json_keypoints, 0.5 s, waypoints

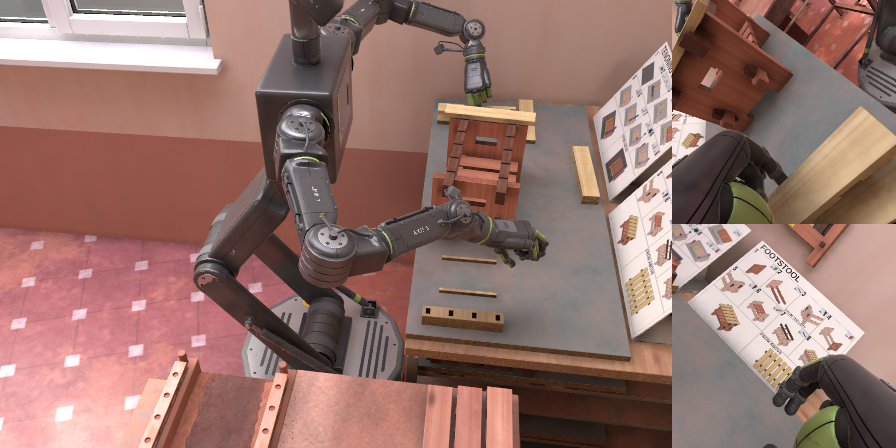R 519 -260 940, 33 10 -94, 90 27 34, 35, tips 15 22 124, 24 72 125, 7 72 125, -10 40 66, -22 39 59. L 420 460 865, 25 0 -97, 3 100 0, 24, tips 15 -18 124, 15 -72 125, 6 -43 65, -10 -41 58, -21 -40 53. Base. Camera 344 -1376 1972, -15 74 -65, 99 16 -4
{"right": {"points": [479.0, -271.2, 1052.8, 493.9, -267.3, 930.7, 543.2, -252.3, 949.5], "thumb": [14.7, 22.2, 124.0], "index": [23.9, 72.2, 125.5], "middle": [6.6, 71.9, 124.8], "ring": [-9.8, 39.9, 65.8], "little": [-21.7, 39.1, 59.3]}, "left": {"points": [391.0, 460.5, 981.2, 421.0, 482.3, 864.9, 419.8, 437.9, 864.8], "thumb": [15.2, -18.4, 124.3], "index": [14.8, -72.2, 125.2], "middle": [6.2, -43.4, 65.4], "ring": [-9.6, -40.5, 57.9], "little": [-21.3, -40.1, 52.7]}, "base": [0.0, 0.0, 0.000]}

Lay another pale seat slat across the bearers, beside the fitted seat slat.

{"right": {"points": [478.9, -271.8, 1052.7, 493.8, -267.6, 930.6, 543.1, -252.6, 949.5], "thumb": [14.8, 22.3, 124.1], "index": [23.8, 72.7, 125.5], "ring": [-9.8, 39.9, 65.4], "little": [-21.3, 39.1, 58.7]}, "left": {"points": [399.5, 328.0, 1130.2, 429.4, 342.3, 1013.9, 427.6, 312.4, 1013.7], "thumb": [16.1, -31.6, 122.2], "index": [16.3, -59.7, 122.4], "middle": [6.2, -44.4, 62.7], "ring": [-10.6, -42.5, 55.8], "little": [-21.3, -40.9, 51.4]}, "base": [-0.1, 0.0, 0.000]}
